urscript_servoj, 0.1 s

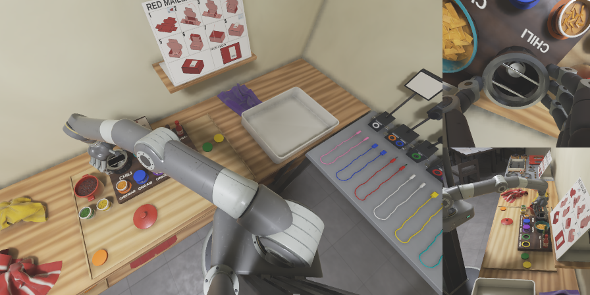R joints -59 80 20 33 -43 77 -105, 401 709 105, 3 6 -100, -89 45 0, 110, tips 0 -68 176, 30 57 178, 0 65 178, -30 58 178. Torso joints 870. Base. Camera 7 160 923, 51 2 -86, 4 -100 0
servoj([-1.0267, 1.3964, 0.3436, 0.5704, -0.7521, 1.3452, -1.8307])
rq_move(71)
set_thumb([0.000, -0.068, 0.176])
set_index([0.030, 0.057, 0.178])
set_middle([0.000, 0.065, 0.178])
set_ring([-0.030, 0.058, 0.178])
set_torso([0.870])
set_base([0.000, 0.000, 0.0000])

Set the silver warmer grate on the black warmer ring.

servoj([-1.0268, 1.4052, 0.3431, 0.5697, -0.7506, 1.3349, -1.8259])
rq_move(96)
set_thumb([0.000, -0.055, 0.177])
set_index([0.030, 0.049, 0.178])
set_middle([0.000, 0.059, 0.179])
set_ring([-0.030, 0.050, 0.178])
set_base([0.000, 0.000, 0.0002])
